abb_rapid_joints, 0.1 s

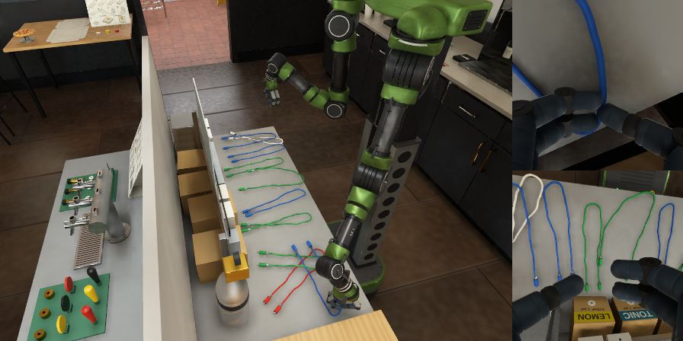R joints 38 -11 135 -18 -99 -145, 310 -416 352, 0 18 -98, -19 97 18, 23, tips 0 -21 129, 12 20 130, -12 20 131. L joints 42 13 49 -40 -76 -62, 324 530 21, 0 0 -100, -81 58 0, 0, tips 0 10 128, 12 -5 130, -12 -6 131. Torso joints 816. Base. Camera 761 1021 1229, -18 -73 -66, -97 26 -2
T_ROB_R: MoveAbsJ [38.1,-10.5,134.8,-17.9,-99.5,-145.1], vmax, fine, tool0;
T_ROB_R: g_MoveTo 23.1;
T_ROB_R: Set_thumb [0.0,-20.5,129.4];
T_ROB_R: Set_index [11.5,19.6,130.2];
T_ROB_R: Set_middle [-11.5,19.7,131.0];
T_ROB_L: MoveAbsJ [41.7,12.6,49.0,-40.2,-76.0,-62.1], vmax, fine, tool0;
T_ROB_L: g_MoveTo 0.0;
T_ROB_L: Set_thumb [0.0,9.6,128.4];
T_ROB_L: Set_index [11.5,-4.8,130.4];
T_ROB_L: Set_middle [-11.5,-6.1,130.9];
Set_torso [816.1];
Set_base [0.0,0.0,0.0];

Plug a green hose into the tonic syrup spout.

T_ROB_R: MoveAbsJ [38.2,-10.6,134.8,-17.9,-99.4,-145.1], vmax, fine, tool0;
T_ROB_R: g_MoveTo 23.2;
T_ROB_R: Set_thumb [0.0,-20.9,129.4];
T_ROB_R: Set_index [11.5,19.7,130.2];
T_ROB_R: Set_middle [-11.5,19.9,131.1];
T_ROB_L: MoveAbsJ [38.4,6.2,66.3,-38.2,-85.1,-66.6], vmax, fine, tool0;
T_ROB_L: Set_thumb [0.0,2.0,123.6];
T_ROB_L: Set_index [11.5,0.3,127.3];
T_ROB_L: Set_middle [-11.5,1.3,126.3];
Set_base [0.1,0.0,0.0];
